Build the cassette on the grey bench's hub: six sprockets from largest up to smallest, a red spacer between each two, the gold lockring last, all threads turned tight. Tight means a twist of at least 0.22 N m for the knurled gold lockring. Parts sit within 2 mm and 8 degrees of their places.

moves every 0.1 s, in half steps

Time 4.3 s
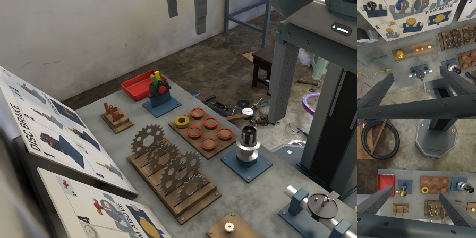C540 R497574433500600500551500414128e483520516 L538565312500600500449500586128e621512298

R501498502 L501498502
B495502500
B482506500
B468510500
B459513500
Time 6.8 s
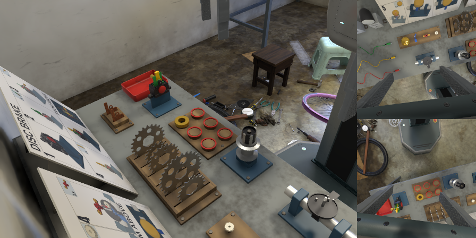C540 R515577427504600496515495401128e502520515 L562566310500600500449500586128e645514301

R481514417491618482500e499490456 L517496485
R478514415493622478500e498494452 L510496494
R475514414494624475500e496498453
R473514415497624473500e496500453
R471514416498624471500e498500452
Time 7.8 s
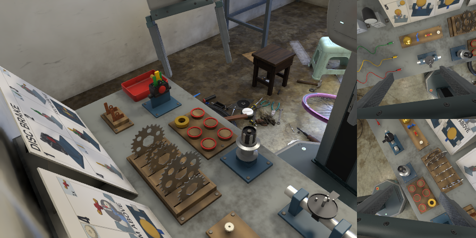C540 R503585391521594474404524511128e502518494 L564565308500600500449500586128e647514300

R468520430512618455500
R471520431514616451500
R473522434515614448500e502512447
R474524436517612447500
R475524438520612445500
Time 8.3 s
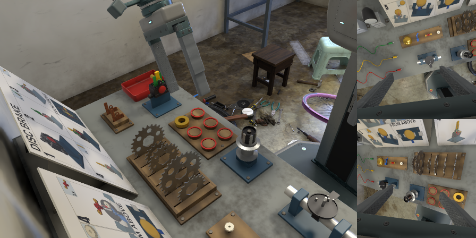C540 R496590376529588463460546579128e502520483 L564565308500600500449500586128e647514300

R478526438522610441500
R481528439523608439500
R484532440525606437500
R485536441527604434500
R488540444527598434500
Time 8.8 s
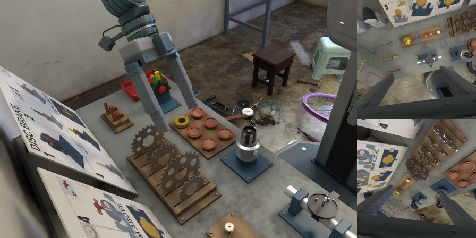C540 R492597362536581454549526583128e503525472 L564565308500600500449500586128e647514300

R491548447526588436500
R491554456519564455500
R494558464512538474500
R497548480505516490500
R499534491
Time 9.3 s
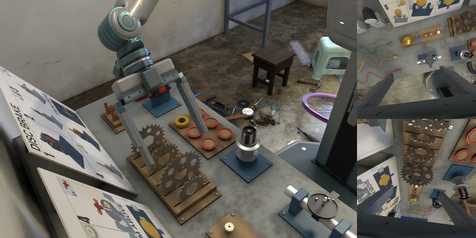C540 R491608354539577449580500560128e503535462 L564565308500600500449500586128e647514300

R500518500
hold
hold
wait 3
R501496506 L500498504
R503496508 L501496506
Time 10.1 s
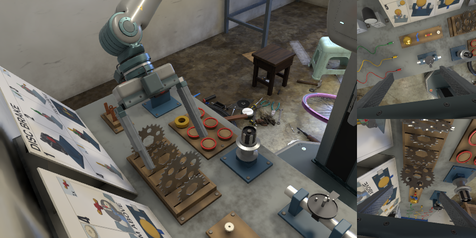C540 R491610354539577449580500560128e503537462 L564565308500600500449500586128e647514300

hold
hold
hold
hold
R499516503
R497538502
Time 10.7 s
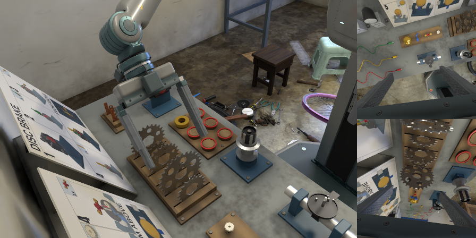C540 R491610354539577449580500560128e503537462 L564565308500600500449500586128e647514301

R497562502
R497574502
R498572501
R499564503
R502544503e502530485
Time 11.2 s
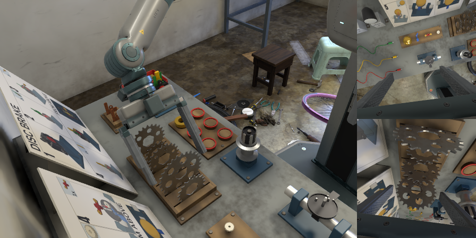C540 R490625354539577449580500561128e502546461 L564565308500600500449500586128e647514301

R502528503
hold
hold
R499500503
R499498503500500500478
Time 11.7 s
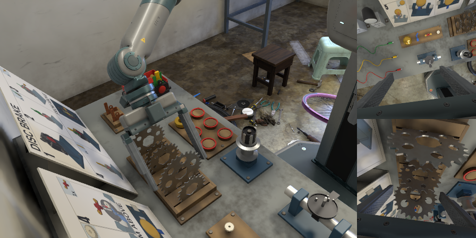C540 R490629354539577449580500560128e502548460 L564565308500600500449500586128e647514301

hold
R502498503
hold
hold
hold
R502470503500498504500
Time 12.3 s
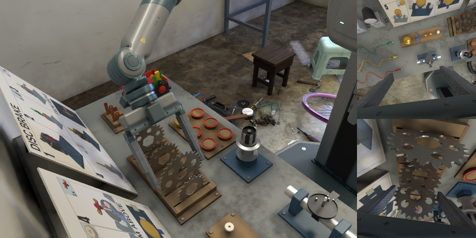C540 R490629354539577449580500560115e502548460 L564565308500600500449500586128e647514301

R502442503502494511500
R500418504507484526500
R504418507512474542500e529414475
R509418506514468553500e535406473
R514422510517464558500e542402474
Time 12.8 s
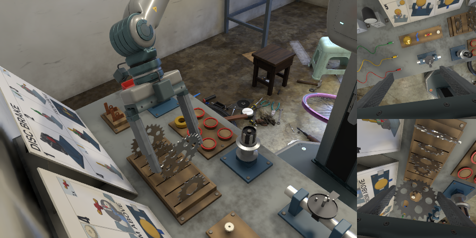C540 R491614354525588459567514572115e506532458 L564565308500600500449500586128e647514301

R521428515518464559500e544402480
R531434519518464559500e549402484
R545448524515464559500e547410492
R553462528515462559500e555410489
R561480530515462559500e553426486
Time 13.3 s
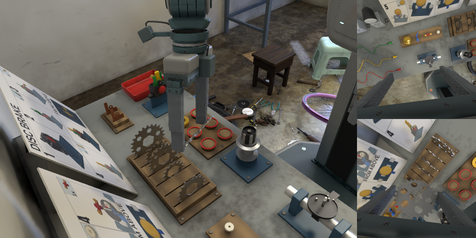C540 R498602358492596473535528590115e516510456 L564565308500600500449500586128e647514301

R562492532518462559500e551440480
R564500531518464559500e547454473
R566502530515464559500e555456463
R566502530515464559500e569454452
R567504531517462558500e566468447
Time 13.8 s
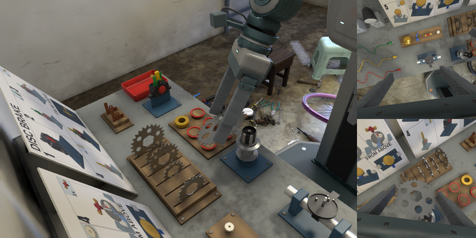C540 R512603364457587478497523597115e529497451 L564565308500600500449500586128e647514301

R568504530518464559500e568480439
R567508529517464558500e550506436
R565514528514466557500e533528432
R562520527513468551500e516550431
R549528521509478537500e496564444
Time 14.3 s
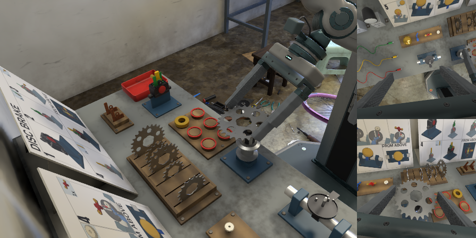C540 R526606370431566472466504594115e539497438 L564565308500600500449500586128e647514301

R533534515505488520500e477568460
R517528508e468560480
R507518507e470544493
R503508505e480526498
Re490514499
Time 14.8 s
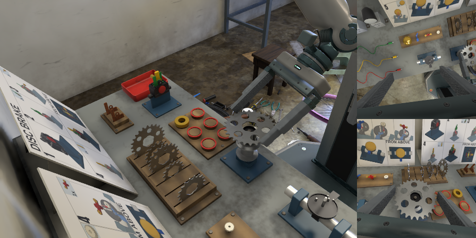C540 R529611371428563471463500593115e534508433 L563565308500600500449500586128e647514301

hold
hold
hold
hold
R499502503499500503500e493514497
R500506500e487526494
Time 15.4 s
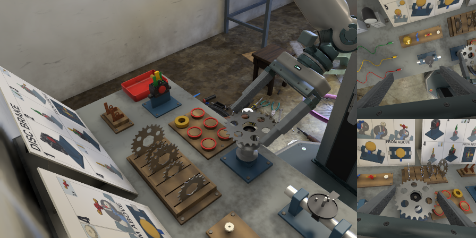C540 R529611371428563471463500593115e534509433 L564565308500600500449500586128e647514301

R500510500500498504500e482534494
R501510502499500503500e479534497
R501508502
R502506503
hold
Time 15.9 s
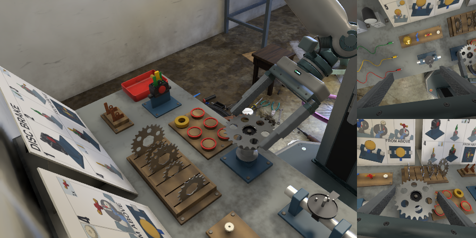C540 R529613371427562471463500593115e531514432 L564565308500600500449500586128e647514301

hold
hold
R501510502e489522497
R501520502e482534497
R499528503e476548496
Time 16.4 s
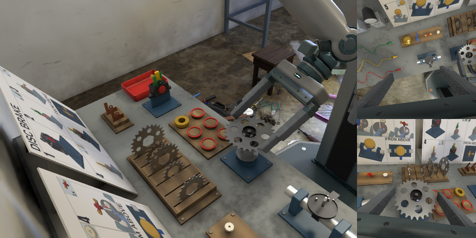C540 R529616371427562471463499593115e530517431 L564565308500600500449500586128e647514301

R499528503e476548496
R500524504
R500516504500500500512
R501508502
hold
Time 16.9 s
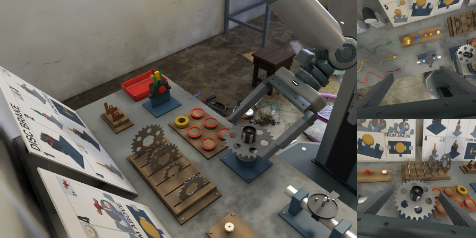C540 R529620371427562471463499593127e527524430 L564565308500600500449500586128e647514301

hold
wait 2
R500474504499500498500
R498448508500504493500
R483434534502512477500
R466442563504520462460e437452615
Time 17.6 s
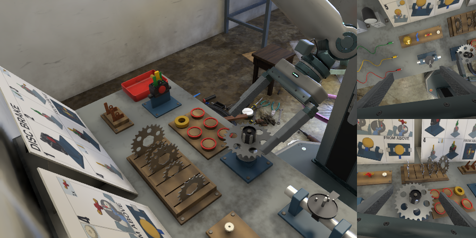C540 R529615372428564472464500593127e525519435 L564565308500600500449500586128e647514301

R446468595506526449460e416470649
R436492613507530444460e408496666
R432510622506532442471e410520674
R434516621506532442500e421534672
R434520621506532442500e435542668
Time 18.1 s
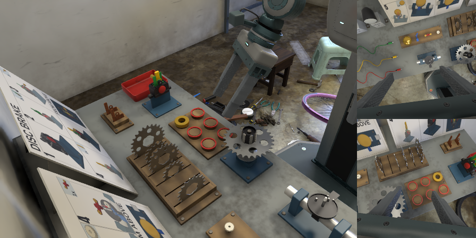C540 R515612395456589489487506599069e507517470 L563565309500600500449500586128e647514301

R436524617506530442500
R441540610506530442500
R447560597507528446500
R462576568505522459500
R477578543505514474500
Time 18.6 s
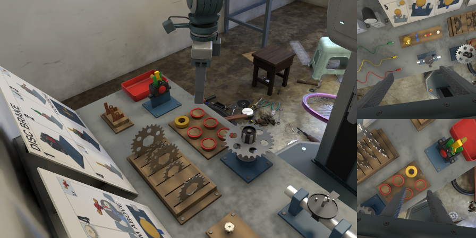C540 R503622417495600499510502599057e497532499 L564565309500600500449500586128e647514301

R491560520
R498538508502504496500
R502518503500502500500
hold
hold
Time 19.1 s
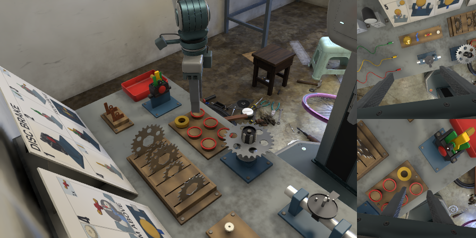C540 R502631419500600500514500599057e496538500 L564565308500600500449500586128e647514301

hold
hold
hold
R502498499
hold
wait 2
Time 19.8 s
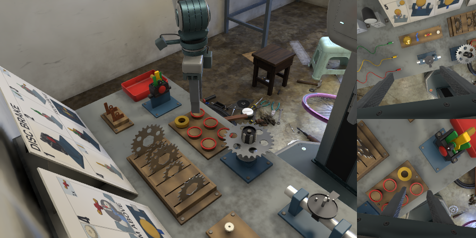C540 R502631419500600500514500599057e496538500 L564565309500600500449500586128e647514301

R503512501
R503528501500498500500e498510489
R503538501e497516488
R501536502
R501528502
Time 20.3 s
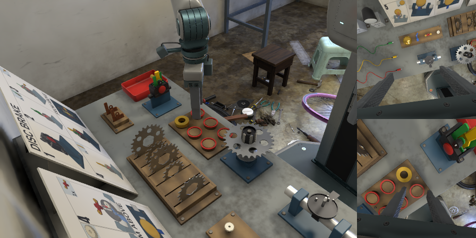C540 R502637418500600500513500599057e495540498 L564565308500600500449500586128e647514301

R502518503
R502510503
hold
R501500502
R501498502500500500476
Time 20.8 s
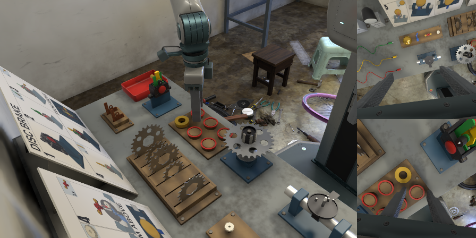C540 R502639419500600500513500599057e495542498 L564565309500600500449500586128e647514301

hold
hold
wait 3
R501472502
R503442501500502500500
R506406494500504500500
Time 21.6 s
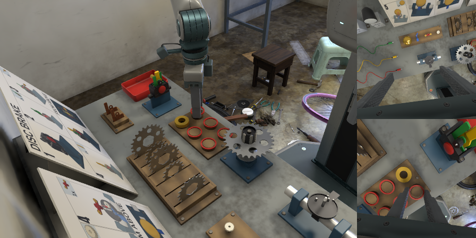C540 R502635418500600500513500599042e495540499 L563565308500600500449500586128e647514301

R514388482500508500500
R531388455500510500500
R548404430500510500500e519442429
R562434407500510500500
R570456393500510500500
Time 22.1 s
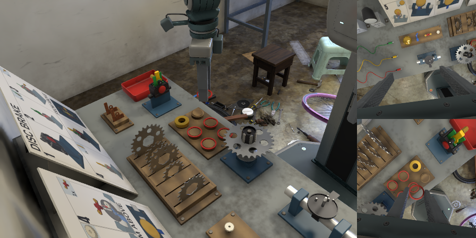C540 R509614408500600500520500598042e499527490 L564565309500600500449500586128e647514301

R575474385500510500500
R578478383500512500500
R578480383497512499500
R574484388497510499500
R565496403497508499500
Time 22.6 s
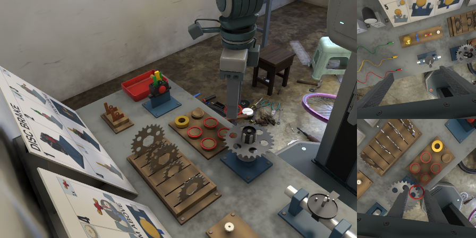C540 R525609382500600501528499596042e506524463 L564565308500600500449500586128e647514301

R551510423
R532518454
R515518479
R505512497
hold
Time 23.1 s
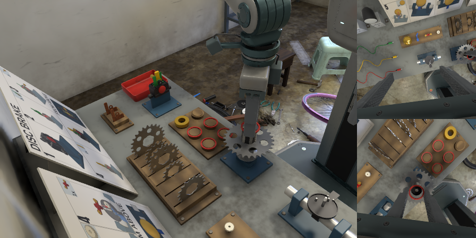C540 R531612372500600500530500595042e510526452 L564565308500600500449500586128e647514301

hold
hold
R499512503
R498524504
R498536504
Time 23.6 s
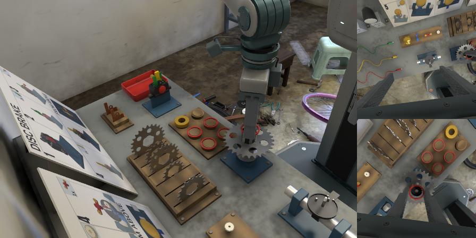C540 R531614372500600500530500595042e510528452 L564565308500600500449500586128e647514301

R499540503e498522489
R502536503e499518491
R501524502500500500512
R502512503
hold
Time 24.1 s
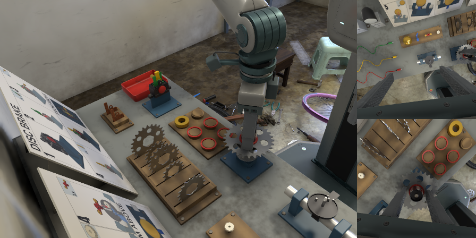C540 R531621372501600501530499595054e510530451 L564565308500600500449500586128e647514301

hold
hold
R499498503
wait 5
R500498504
hold
hold
hold
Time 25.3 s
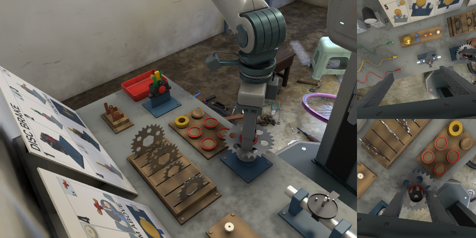C540 R531622372500600500530499595054e510531451 L564565308500600500449500586128e647514301

R499470503497502499540
R495444503495506496540
R466428509489516486540
R432434516482524476522
R396456522478532469500
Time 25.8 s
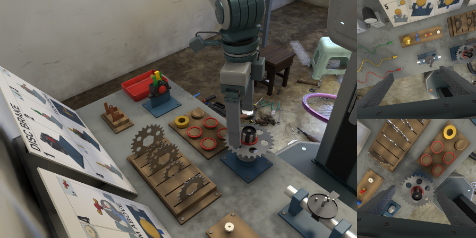C540 R524610373509599493539503592116e507528459 L564565308500600500449500586128e647514301

R377480525476534465500
R369496525476534465500
R368502523476536465500
R368502523474536466500
R367502524474536466500
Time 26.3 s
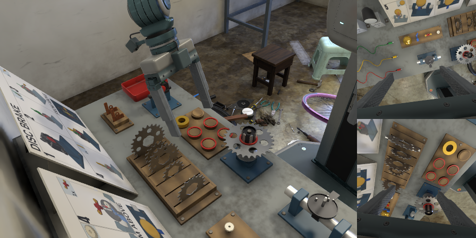C540 R496610378529591471563505577116e497542479 L564565308500600500449500586128e647514301

R363504526474536466500
R368506526475536468500
R384516523479530473500
R407524518484522482500
R443528510
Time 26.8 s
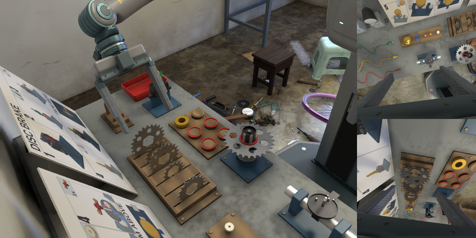C540 R471613382539578450579500562116e494556486 L563565309500600500449500586128e647514301

R473522505
R494514501500502500500
hold
R501500502
hold
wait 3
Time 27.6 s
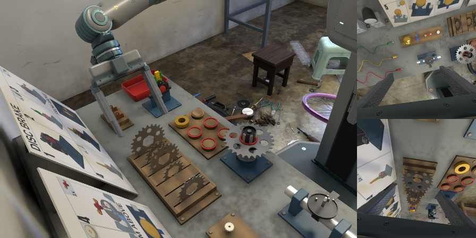C540 R468616382538577449580500560116e495559485 L564565309500600500449500586128e647514301

hold
R503498501
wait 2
R502514503
R502532503
R500552504
R500560504
